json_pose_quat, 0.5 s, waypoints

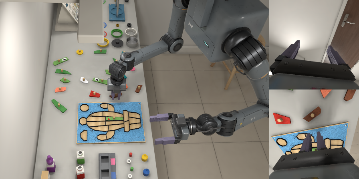R 395 -159 68, 0 1 -100, -94 35 0, 21. L 428 296 399, 97 -26 -3, 26 97 0, 94. Base. Camera 875 893 1470, -32 -57 -75, -91 40 8
{"right": {"position": [0.395, -0.159, 0.068], "rotation": [0.003, -0.572, 0.820, 0.001], "gripper": 0.021}, "left": {"position": [0.428, 0.296, 0.399], "rotation": [0.689, 0.092, 0.713, -0.092], "gripper": 0.094}, "base": [0.000, 0.000, 0.000]}

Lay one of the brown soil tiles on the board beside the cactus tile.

{"right": {"position": [0.369, -0.213, 0.041], "rotation": [0.002, -0.526, 0.850, 0.000]}, "left": {"rotation": [0.690, 0.092, 0.713, -0.092]}}
